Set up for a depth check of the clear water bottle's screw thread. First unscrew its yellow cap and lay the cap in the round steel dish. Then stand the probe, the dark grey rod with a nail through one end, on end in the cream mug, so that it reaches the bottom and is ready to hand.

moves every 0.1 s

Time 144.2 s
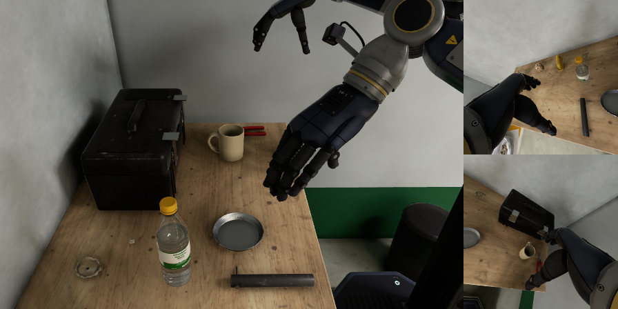C535 R530570464500600500402500521096t515488623i521606624m504606625r487607622l472604602e575544531 L528581355493600502586505551096t515512623i521394624m504394625r487393622l472396602e604555310

R501499501 L501499501
Lm500502500
Li498500500m500519499r500511501l500502501
R502500500 Li496500500m500544485r500542494l502524507
Li495500500m501554462r502563467l506554496
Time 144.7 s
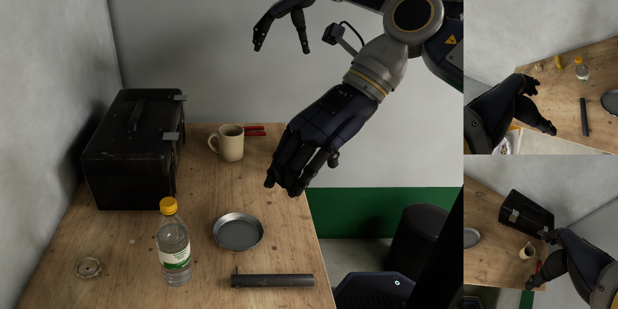C535 R530570464500600500402500521096t515488623i521606624m504606625r487607622l472604602e575544531 L527581355493600502586505551085t515512623i518395624m504430616r487425619l473413608e603555311

Lm502539457r503549448l507560468
Li498500500m502516471r502521458l505536455
Ll501510466
Lm500501494l500499485
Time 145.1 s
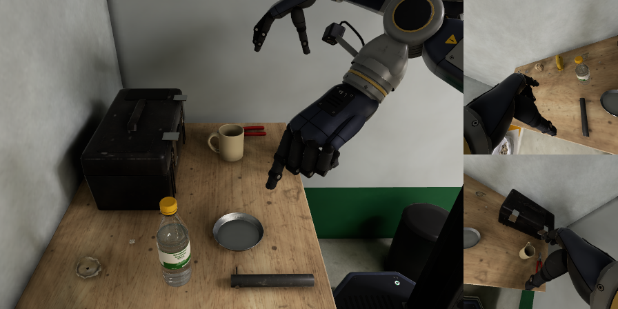C535 R530570464500600500402500521096t515488623i521606624m504606625r487607622l472604602e575544531 L527581355493600502586505551072t515512623i515395624m506456579r490461570l478462564e603555311

Lm500500495r500500498
R501501501 L502501500r500500498l500499497
R501505501e500506500 L502505500r500500498e499506500
R501511501e500512500 L501511500r500500498e499512501
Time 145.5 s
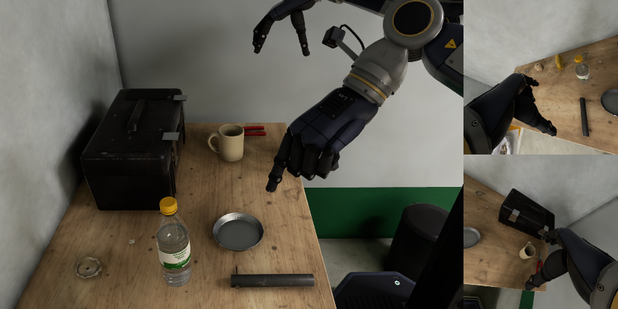C535 R530572464500600500402500521096t515488623i521606624m504606625r487607622l472604602e575545531 L528583355493600502586505551072t515512623i515394624m506456574r490461568l478461560e604556310

R501516501e500518499 L501516501l501500500e499517501
R501520500e499522499 L501520501r500499499e499521501
R501525500e499524500 L501525501r500499499e499525500
R502526500e500523501 L501526500e499524500
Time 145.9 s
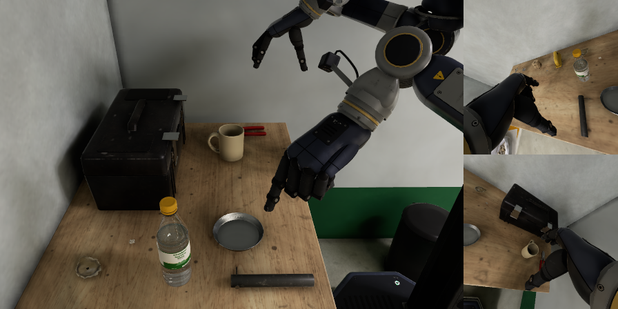C535 R530582464500600500402500521096t515488623i521606624m504606625r487607622l472604602e575554531 L527593355493600502586505551072t515512623i515394624m506456574r490460567l479461560e604565310

R502522501e500522501 L501522500e499522500
R501519501e500521500 L502519500e499521500
R501519501e500521500 L502519501e499520500
R501520501e500522500 L501520501e499521501
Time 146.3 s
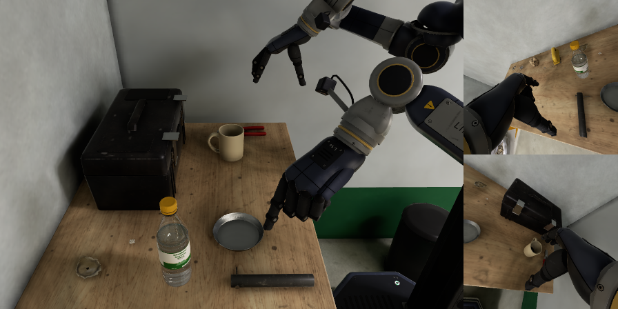C535 R530592464500600500402500521096t515488623i521606624m504606625r487607622l472604602e575564531 L528603355493600502586505551072t515512623i515394624m506456574r490460566l479461560e604575310

R501520501e500522500 L501520500e498521501
R501522500e500522500 L501521500e499523500
R502522500e499522500 L501521500e499523501
R502519500e499520500 L501519501e499519500
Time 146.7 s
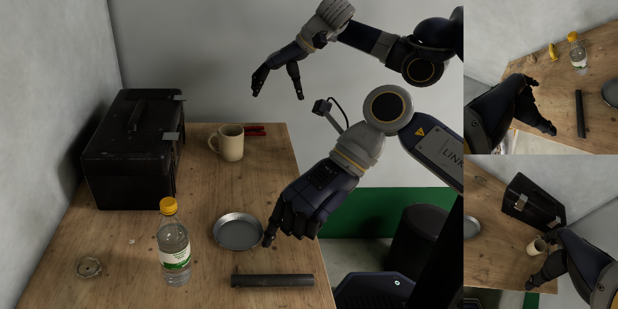C535 R530601464500600500402500521096t515488623i521606624m504606625r487607622l472604602e575573531 L528611355493600502586505551072t515512623i515394624m506456574r490460566l479461560e604585310

R501516501e500518500 L501516501e499516501
R501518501e500519500 L501518501e499519501
R501519501e500520500 L501519500e499520500
R501519500e499520499 L501518500e499519500
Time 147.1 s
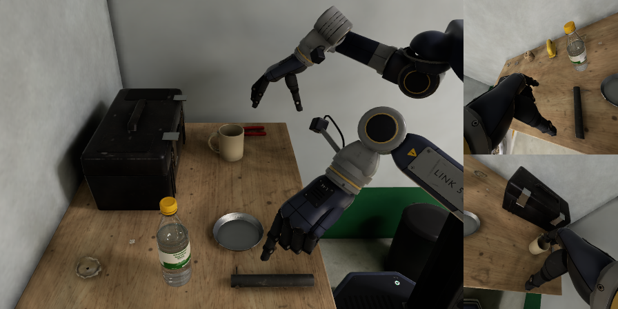C535 R530609464500600500402500521096t515488623i521606624m504606625r487607622l472604602e575582531 L528620355493600502586505551072t515512623i515394624m506456574r490460566l479461560e604593310

R501518500e499519499 L501517500e499519500
R501517500e500518500 L502517501e499518501
R501515501e500518499 L502515501e499517501
R501510501e500515499 L501510501e498513501
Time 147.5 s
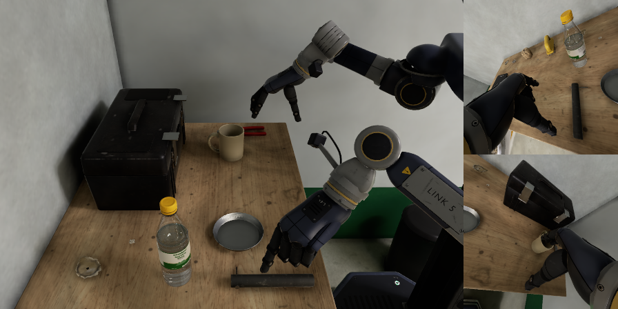C535 R530617464500600500402500521096t515488623i521606624m504606625r487607622l472604602e575590531 L528628355493600502586505551072t515512623i515394624m506456574r490460566l479461560e604601310

hold
R502500500 L501500500
hold
hold
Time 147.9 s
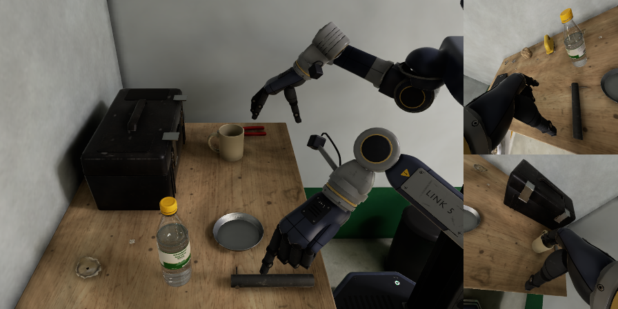C535 R530618464500600500402500521096t515488623i521606624m504606625r487607622l472604602e575591531 L528628355493600502586505551072t515512623i515394624m506456574r490460566l479461560e604602311

hold
R497500495497500501500e500498500 L497497501502501501500t500498501i500502501
R493500489494500502500e499499499 L491492501505502502500t500490502i500510502
R487500480489500502500e497501497 L483487500509503502500t500488501i500512501
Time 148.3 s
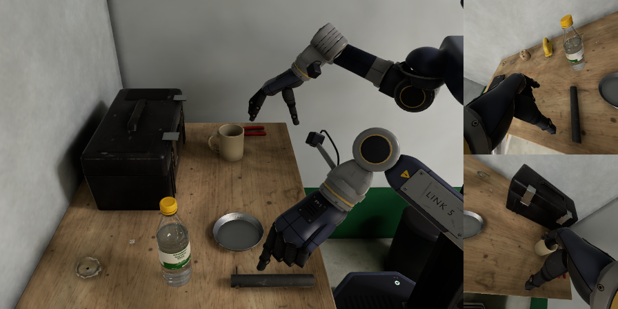C535 R528618460499600493402500521096t515488623i521606624m504606625r487607622l472604602e575591531 L524626355492599508587504549063t515507624i515403626m506456574r490460566l479461560e604603310

R481500470484500503500 L476483500513505503500t500492502i500506501
R476500462480500504500 L469478501517507505500t500490502i500507501m500500499r500500498l500500499
R473500458478499505500 L465475501519507505500t500503499i500499499m499500500r500500499l500501500
R471500456477499506500 L464474500520507505500t500499498i500499499m500500501l500501500
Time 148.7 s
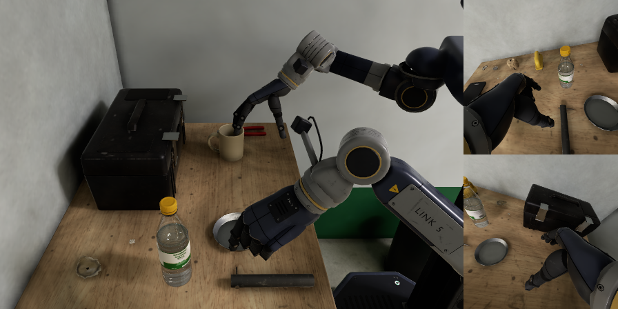C535 R516618442494593464402501520096t515488623i521606624m504606625r487607622l472604602e570597526 L510616356488593534592497540052t515500626i515408626m506456574r490460565l479461559e599607313

R471501456476500506500 L464474501520507506500t500504498i500498498m500500501r500500501e481507511
R472501456475500506500e487534481 L464475501520507506500t500498499i500501499e479503513
R472501455475500506500e488536477 L463475501520507506500t500486501i500514501m500500498r500500499l500499499
R471502455476500506500 L463475501520507506500t501468498i501530498m500500497r500500497l501499498
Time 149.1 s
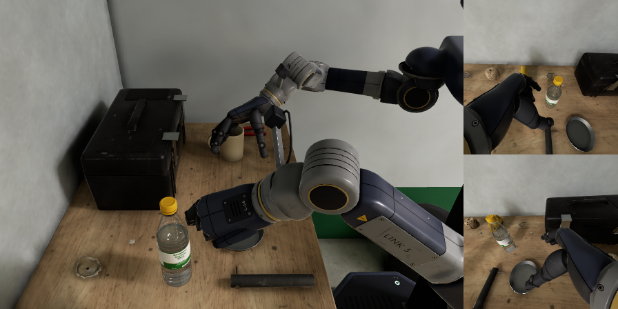C535 R503617420488573433402501519096t515488623i521606624m504606625r487607622l472604602e564610518 L493604357487577562596494528040t515491625i515416626m506456574r490460565l479461559e590609318

R471502455476500506500 L464476502520507505500t500502500i500498500m501500500r500500501l500499500
R471504456476500505500 L465479502520507505500m500500501r500500501l500500501
R471506458475501505500 L468484503520506506500
R470513464475501506500 L476496506520506506500
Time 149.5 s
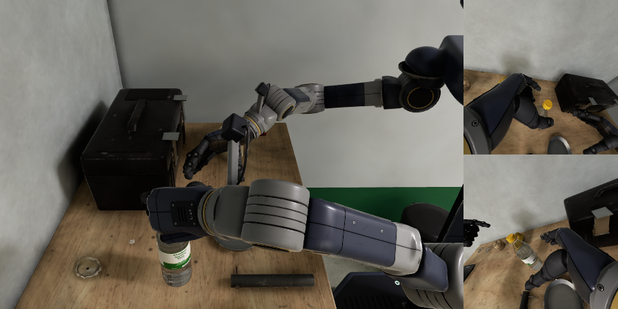C535 R489619399484543411402501519096t515488623i521606624m504606625r487607622l472604602e561623505 L478596359490553584599495515049t515497625i515410626m506456574r490460566l478461559e577607330

R471521470477500506500 L483507508519506505500
R474527479480500505500e508539470 L490516508517506504500i500499500
R478530487482501504500 L497520508515505504500
R485525494487501503500 L500517507511503503500
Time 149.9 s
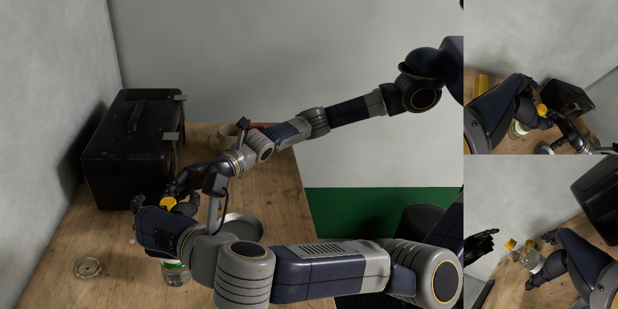C535 R478630390482516403402500518096t515488623i521606624m504606625r487607622l472604602e564638493 L473602363495530595600499505051t515498625i515409626m506456574r490460566l478461559e572614336

R491516499492501502500 L501511506507502502500
R496507501496501501500
L503501502
hold
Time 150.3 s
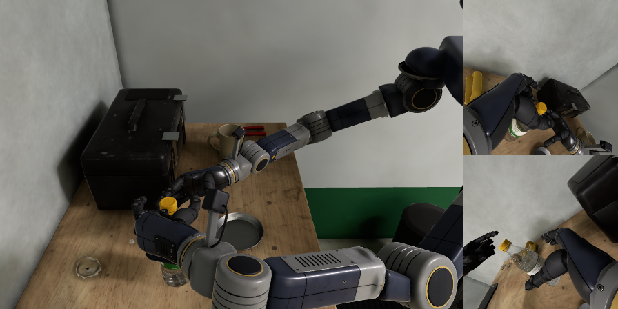C535 R476633390481510402402500519096t515488623i521606624m504606625r487607622l472604602e565641490 L473604364496526597600500504051t515498625i515409626m506456574r490460566l478461559e572618337

hold
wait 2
R502499501 L502498502
R503499501 L503498503
L503498503
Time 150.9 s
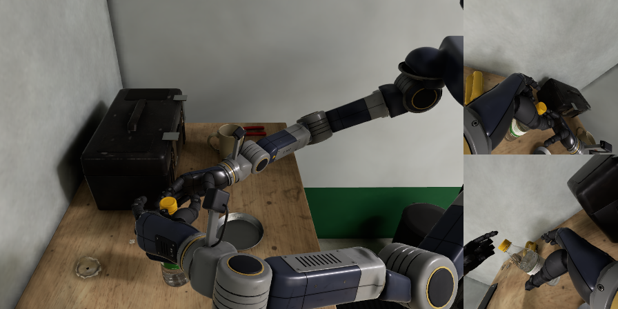C535 R476633390481511402402500519096t515488623i521606624m504606625r487607622l472604602e565641490 L474604364496526596600500504051t515498625i515409626m506456574r490460566l478461559e573618337

hold
hold
R501500497t500502501i500498501m500498500r500498500l500498501
R500502493t500505501i500495501m500495500r500495500l500497502
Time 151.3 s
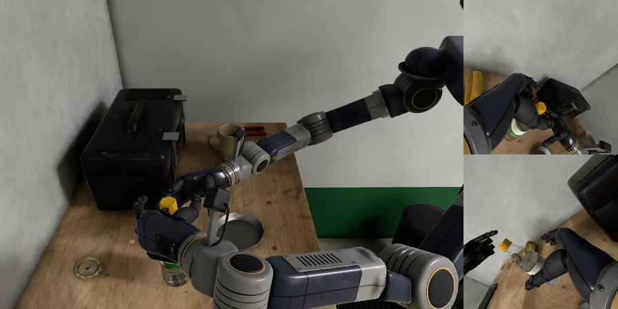C535 R476633389481511402402500519096t515489623i521604625m504605625r488605622l472603603e565641490 L474604364496526596600500504051t515498625i515409626m506456574r490460566l478461559e573618337

R498504487t500504501m500495500r500495500
R496507482t500507501i500494500m500495500r500495500
R496508477t500506500i500495500m500495500r500495500l500497502
R495507475499500500500t500505500i500495500m500495500r500495500l500496502
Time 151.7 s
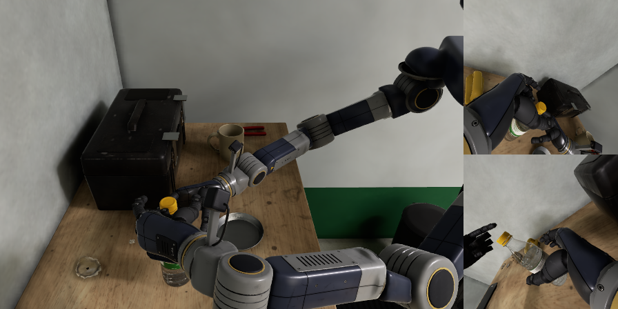C535 R474637380482510402402500518084t515498625i521596625m504598625r488598622l472600605e564639481 L474604364496526596600500504051t515498625i515409626m506456574r490460566l478461559e573618337

R496505475t500504500i500495500m500495500r500495500
R496503477500500500500t500505500i500495500m500495500r500495500l500498501
R497501480t500505500i500495500m500495500r500495500l500498501
R498498484t500505500i500495500m500495500r500495500l500498501
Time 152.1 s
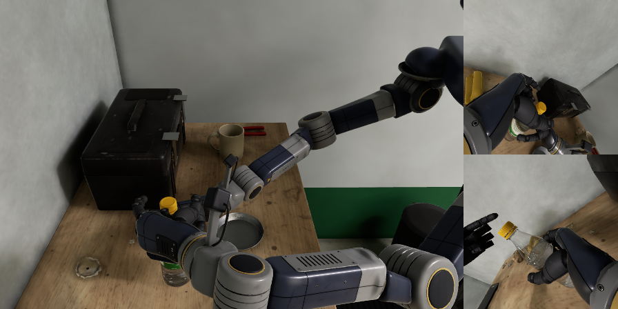C535 R471638369482510402402500518073t515503624i521590625m504592625r488592622l472597606e562631470 L474604364496526596600500504051t515498625i515409626m506456574r490460566l478461559e573618337

R500499489t500505500i500495500m500495500r500495500l501497501
R501498494t500505500i500495500m500495500r500495500l501496502
R502498498t500504500i500495500m500495500r500495500
R503499500t500504500i500495500m500495500r500495500l500494502
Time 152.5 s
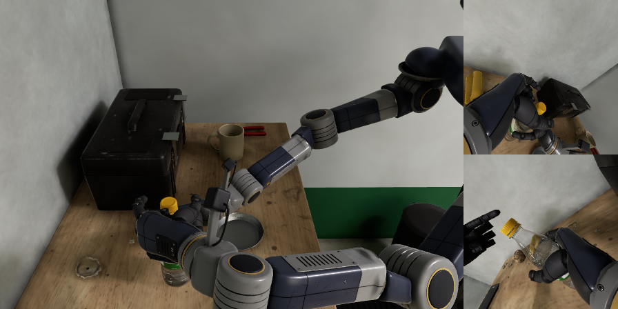C535 R471638366482510402402500518061t515508624i521583625m504585625r488585622l473592608e562627465 L474604364496526596600500504051t515498625i515409626m506456574r490460566l478461559e573618337

Rt500504500i500495500m500495500r500495500l500501500
Rt500504500i500495500m500495500r500495500
Rt500504500i500495500m500495500r500495500
Rt500504500i500495500m500495500r500495500
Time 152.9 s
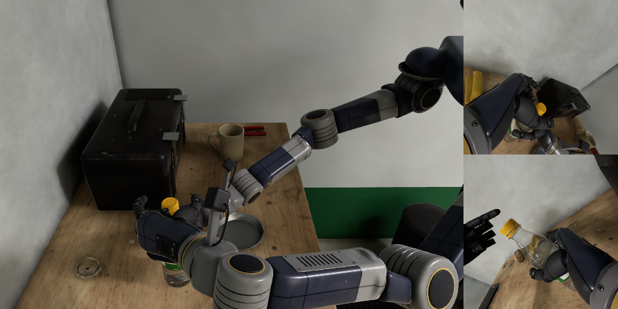C535 R471638366482510402402500518049t515513624i521577625m504579625r488579622l473592608e562627465 L474604364496526596600500504051t515498625i515409626m506456574r490460566l478461559e573618337

Rt500504500i500495500m500495500r500495500
Rt500504500i500495500m500495500r500495500
R502500502t500499500i500498500m500495500r500495500
R503501502i500501500m500495500r500495500
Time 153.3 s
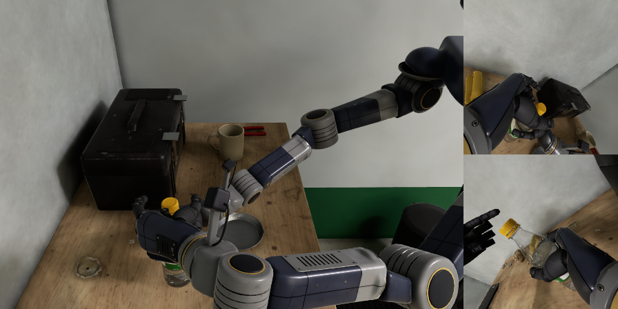C535 R471638366482510402402500518044t516514624i521573625m504572625r488573622l473592608e562627464 L474604364496526596600500504051t515498625i515409626m506456574r490460566l478461559e573618337

Rm500495500r500501500
Rm500495500r500501500
Rm500495500
Rt499502500i500499500m499500500l500499500
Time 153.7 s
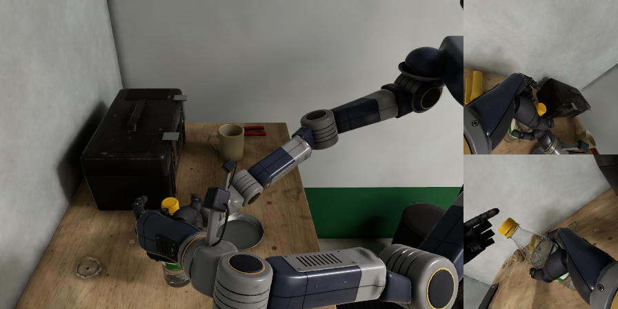C535 R471638366482510402402500518043t516513624i521575625m504568626r488574622l473592608e562627465 L474604364496526596600500504051t515498625i515409626m506456574r490460566l478461559e573618337

Rt501519497i500490498m500496498r500497499
Rt502537490i500481495m500491496r500495499l499497501
Rt504546483i499477493m501487495r500493498l499498501 L502500502t500496500i500504500
Rt503541485r500492498l499497501 L502503504
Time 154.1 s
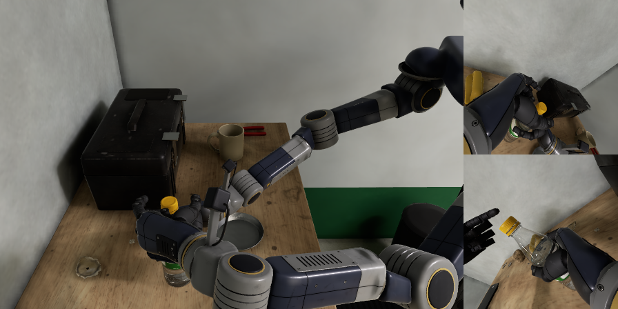C535 R471638366482510402402500518031t517523622i520570624m504566625r488573621l473589609e562627465 L474604364496526596600500504048t515496625i515411626m506456574r490460566l478461559e573618337

Rt502538487m500488495 L502507506t500496500i500504500
Rt502536487m500488495l500498501 L501510508t500496500i500504500
Ri500478494l501498501 L500513510t500496500i500504500
L500514513i500504500
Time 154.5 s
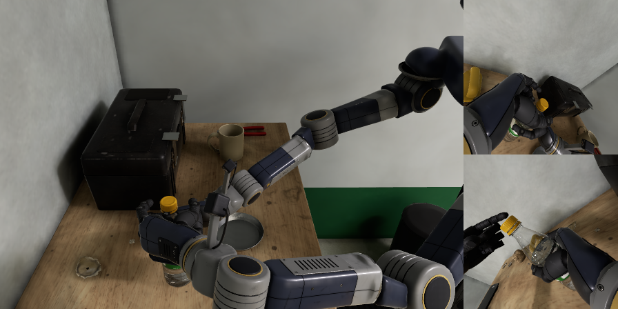C535 R471638366482510402402499518030t517523622i520570624m504566624r487573621l473589609e562627465 L473610368496526596600500504040t515492625i515416626m506456574r490460566l478461559e573623337

L501512514t500497500i500504500
L501507515t500497500i500504500e501507502
L501504514t500497500i500504500
L501501512t500497500i500505500
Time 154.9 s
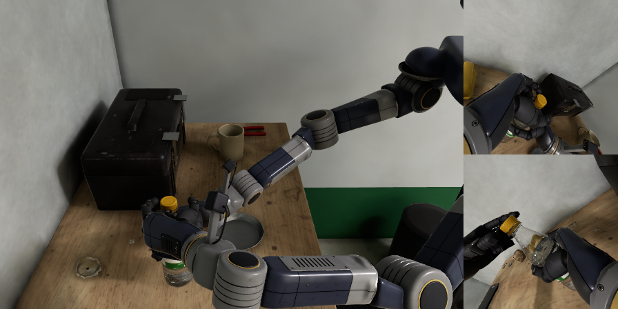C535 R471638366482510402402500518030t517523622i520570624m504566624r487573621l473588609e562627465 L473613373496526596600500504035t515488625i515421626m506456574r490460566l478461559e574627338

L502500510t500496500i500505500
Rt501536488i500479495r501492498 L502499507t500496500i500505500
L501499504t500496500i500506500
L501499503t500496500i500506500
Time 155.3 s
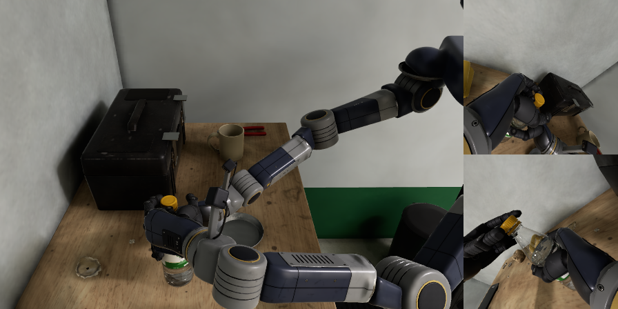C535 R471638366482510402402500518031t517522622i521571624m504566624r488573621l473588609e562627465 L473613375496526596600500504027t515484625i515428626m506456573r490460566l478461559e574628339

Lt500495500i500506500m500500501
Lt500495500i500501500
Lt500495500
Rt500536488l501499500 Lt500495500
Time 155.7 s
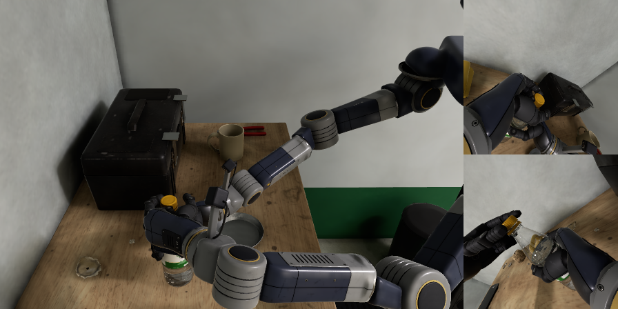C535 R471638366482510402402500518031t517522622i521570624m504566624r488573621l473588609e562627465 L473613375496526596600500504020t515478625i515428626m506457574r490460566l478461559e574628339

R503499501 Lt500495500
Lt500495500
Lt500495500
Lt500495500
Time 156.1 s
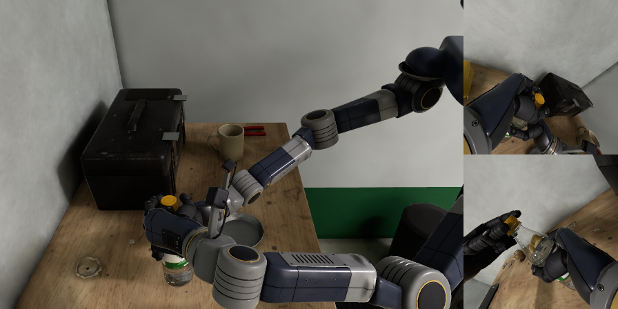C535 R471638366482510402402500518031t516522622i521570624m504566624r488573621l474588609e562627465 L473613375496526596600500504014t516472625i515428626m506457574r490460566l478461559e574628339

Lt499495500
Lt499496500
L501500504500498500500t500495500
L501501508500493500500t500495500
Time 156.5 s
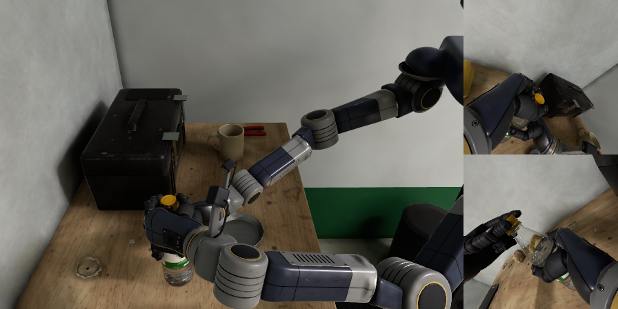C535 R471638367482510402402500519030t516522622i521570624m504566624r488573621l474588609e562627465 L473613376493526596600500507008t515466625i515428626m506456573r490460566l478461559e574629339

L501502510500488500500t500495500
L500502509500484500500t500499499i500503499
L499502508500481500500t502483493i502520494m500500499r500500499l500500499
L499502506500481500500t504467483i505535486m500500497r500500497l501500497e515512490
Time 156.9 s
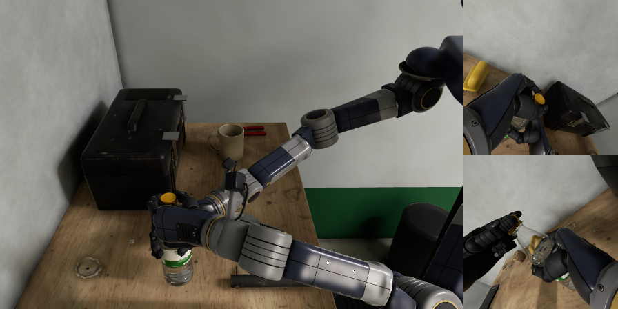C535 R470638367482509402402501519030t516523622i521571624m504566624r488573621l474588609e562627465 L471613378469526591595500532004t515464624i516434624m506456571r490460565l478461559e581637335

L499501505500481500500t506456473i507541478m500500497
L499501504500480500500i506537480m500500498r500500497l501499497
L499500504501480500500i506534482m500500498r500500497
Rt500535489l499500500 L499500503501480500500t506458475i505532483l500500498
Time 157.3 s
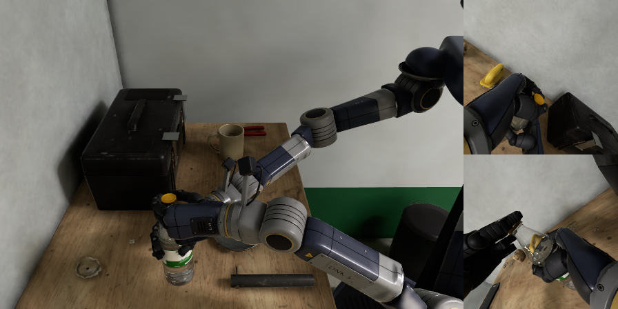C535 R471638367483509402402501517030t516524622i521571624m504566625r488573621l474588609e562627466 L470614378446526580582499557003t515463623i517440623m506451566r490460561l479460555e585640332

L499500502500479501500i505531483m500501500r500500497l500500498
L498500502500479501500
L497499501500479500500m500502500r500499497l500499498
L497499500500478500500
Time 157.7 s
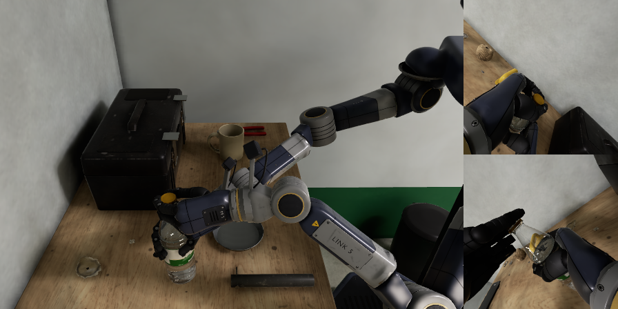C535 R472638367484510402401501516027t515526622i521571624m504564624r488570621l473589609e561626467 L469614377425527561563500578003t515464623i517441623m506450566r490460558l479459553e583645339

Rt501531490i500479495m500492497r500494499l500498500 L497499499500478501500
L497499499501478501500i505528485r500499499l500499499
L497499499501478501500e485498522
Ri499480496r500494499l500498500 L497499499500478501500
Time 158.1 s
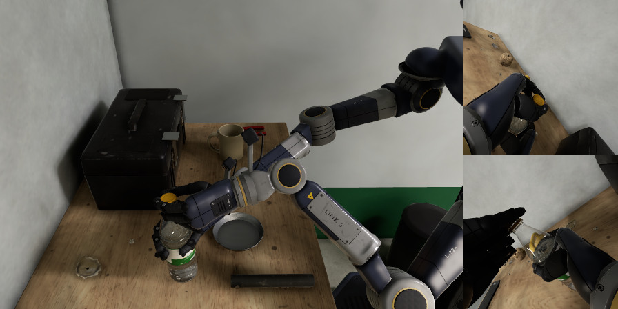C535 R472638367484510402401502516024t515527621i521571623m504562623r488569621l473587609e561626467 L468614376411526537538500593004t515466624i517444623m506450566r490459557l478458552e578647348

L498499498500479501500t507455474i505525485r499499499l500500499
L500498498501482501500
L501498498500487501500
Rr500494498l500498500
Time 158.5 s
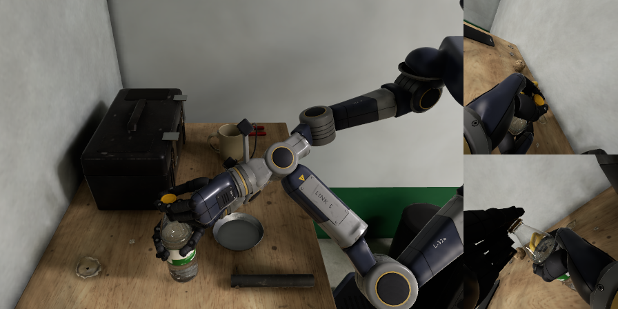C535 R472638367484511402401501516025t515526621i521571624m504562623r488568621l473586609e561626467 L468614375405526518519500598003t516465624i516443623m506451565r490458556l478458551e574645354

Rt501530491i499478495
hold
Li505525486m500502500r500499500
Rl500498500 L502497501t502476490i503514494m500501500
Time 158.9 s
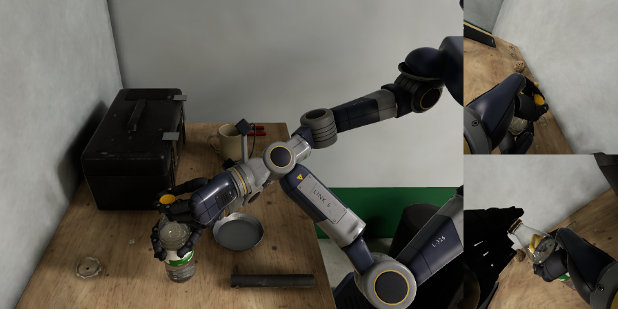C535 R471638366482511402402500518025t514526622i521570624m504562623r487567620l473585609e562627465 L467614375405526517518501598003t517465624i517443623m506451564r490457556l478458551e573645355

L504497500t500500499i500501500m500500501r500501500
L505496500t500501500i499499500r500501500
Rt504531490r501494499l500497500 L506496500t500502500i499498500
L506496500t501502500i500498500
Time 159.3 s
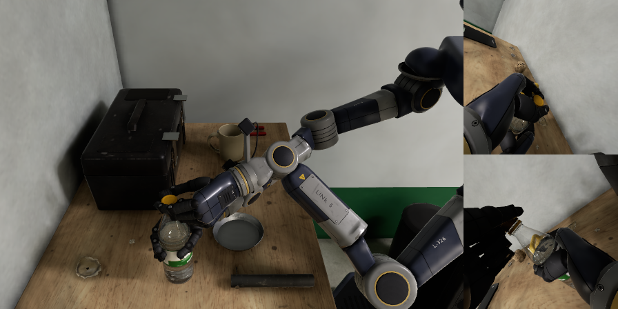C535 R471638366482510402402499518025t513525622i521569624m504562623r488568621l473583608e562627464 L469613374405525517518500598009t516469624i516439624m506451565r490458556l478458551e574645355

L506497500t501509500i500492500m500502502r500501502l500501501
Rt506531490r500493498l499497501 L509498499t499516500i499483501m500501503r500503503l501502505
L516500498t499515500i499481501m500502504r500501506l501501504e506504494
L515500497500502497500t499506500i499490501m500503506l501502504
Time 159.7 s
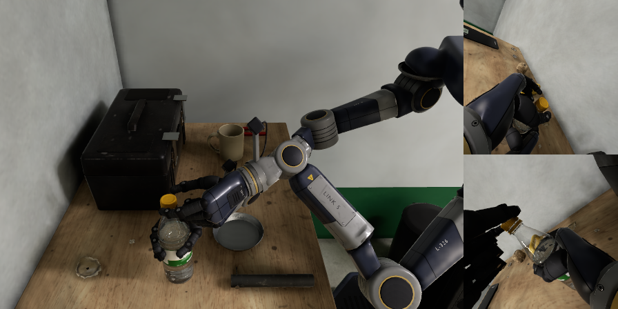C535 R470638366482510402402499518025t514525622i521569624m504561623r487567621l473582609e562627464 L474612373405526517518500598032t516484624i515420625m506454569r490460561l478460555e575646353

L507499498499507492500t499500500i500501500m500503505r500500503l500501504
L501497498496512488500m500502504r500500502l500500504
L498495498494517484500i500503500r500500502
L498495497493520482500r500500502
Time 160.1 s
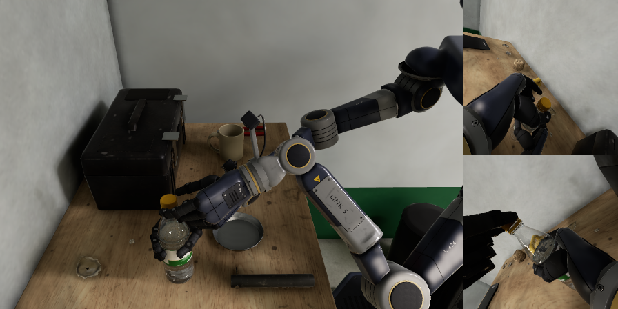C535 R471638366482510402402499518025t514525622i521569624m504561623r487567621l473582609e562627464 L474612373418546533538501593028t515483624i515423625m506456574r490460564l478461559e575642348

Rt506531491m501495499l500498500 L498495498492521482500r500500502l501500501
L498495498490522483500e493470486
L497495499488523484500e493468488
L497496499487524485500
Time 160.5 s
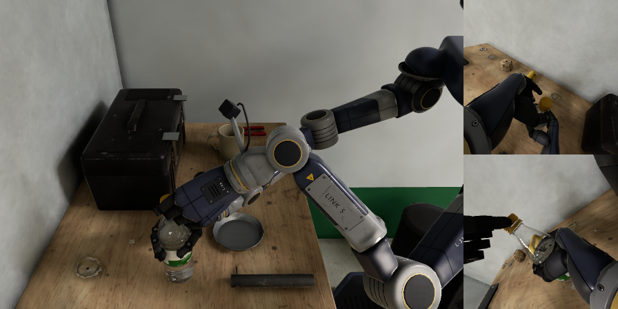C535 R471639366482510402402499518025t515525622i521569624m505561624r487567621l473582609e562627464 L473612372447570547567500574028t515483624i515424625m506456574r490460566l479461560e572630342

L497496500486526487500
L497496502484528488500
L497497503483529490500
L498497502485528494500
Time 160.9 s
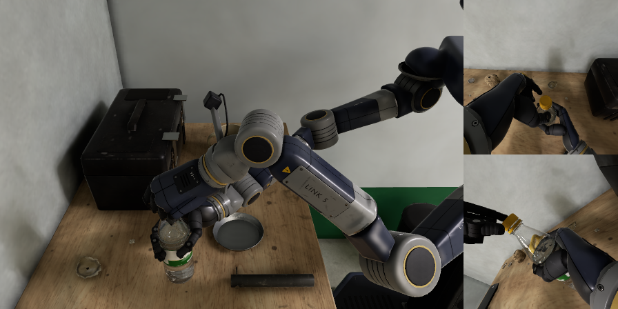C535 R471639366482510402402499518025t515525622i521569624m505561624r487567621l473582609e562627465 L472611372481588544592500540028t515483624i515424625m506456574r490460566l479461560e568616343

L499498501491524497500
L500498501496518499500
L501499501499513500500
L501500501500508501500
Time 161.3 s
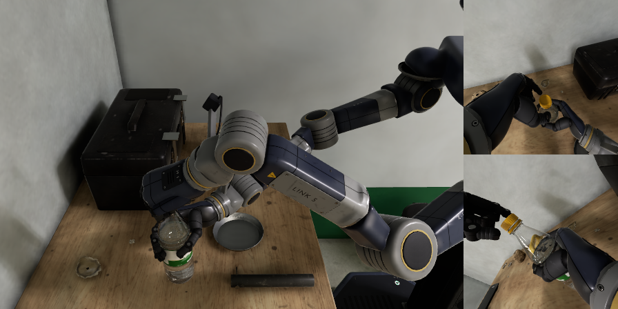C535 R471638366482510402402499518025t515525622i521569624m505561624r487567621l473582609e562627464 L472611372494590542599500515028t515483624i515424625m506456574r490460566l479461560e566609346

L501499501
hold
L502499501499500500500
hold
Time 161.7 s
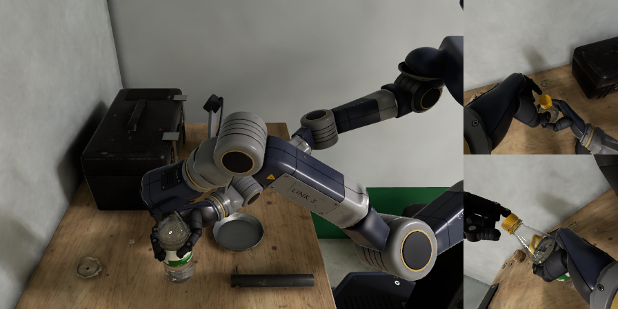C535 R471638366482510402402499518025t515525622i521569624m505561624r487567621l473582609e562627465 L472611372494591542599500514028t515483624i515424625m506456574r490460566l479461560e566609346

hold
L499498505t500495500i500504500
L497498508
L498499506i500504500
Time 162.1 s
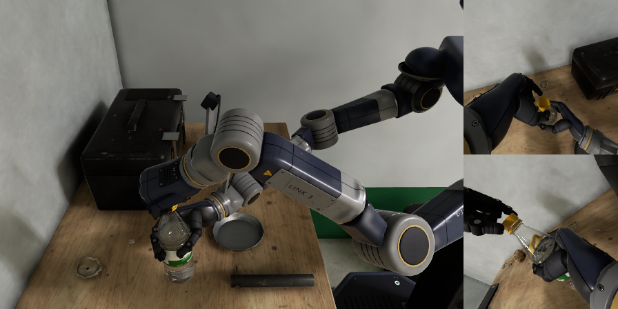C535 R471638366482510402402499518025t515525622i521569624m505561624r487567621l473582609e562627465 L471611374494591542599500514022t515479624i515427625m506456574r490460566l479461560e565608347

Lt500496500i500504500
Li500504500
Lt500496500i500504500
Lt500496500i500504500
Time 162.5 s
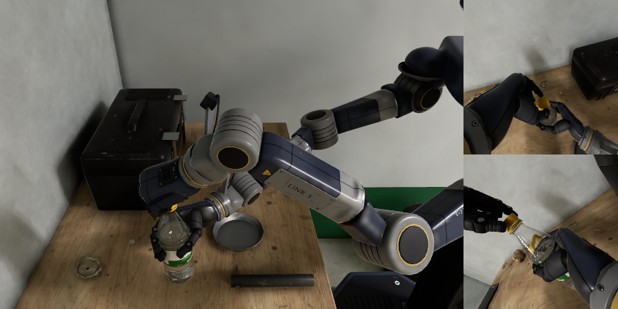C535 R471638366482510402402499518025t515525622i521569624m505561624r487567621l473582609e562627464 L471611374494591542599500514017t515476624i515431625m506456574r490460566l479461560e565608348

L502499502500499500500t500501500i500504500
L502499502500493500500t500494499i500506499
L503499501500485500500t502479494i503519494m500500498r500499498l500500498
L503499501500479500500t504465487i505531487m500500497r500500497e502504496
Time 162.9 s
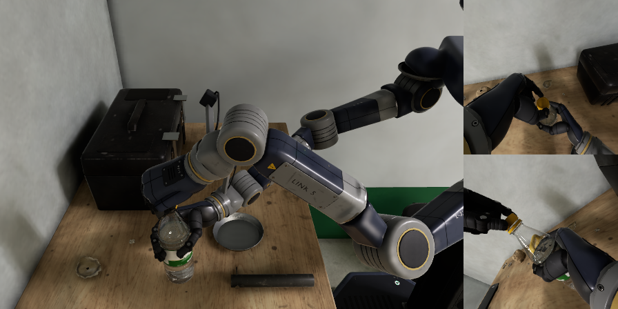C535 R471638366482510402402499518025t515525622i521569624m505561624r487567621l473582609e562627465 L471611374488591540596500529014t515474624i516433625m506456573r490460564l479461559e566610347

L503499502500474500500t505463484i506535483m500500497r500500497l501500497
L504499502500472500500t505463484i505536483m500500497r500500497
Rt505532490i499480495m500496498l500498500 L504499503500472500500m500500497r500500497l501499497
L503499503500472500500i506536483m500500497r500500497
